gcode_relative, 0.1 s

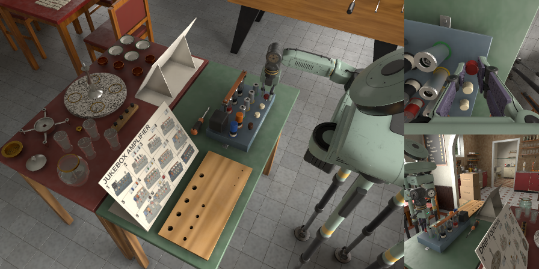R 549 -325 72, 0 0 -100, -99 -17 0, 22. Base. Camera 303 780 1189, 29 -53 -79, -89 -46 -2

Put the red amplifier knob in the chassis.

G91 G1 X0.1 Y0.4 Z-0.3 A0.2 B-0.1 C-4.2 S11.8
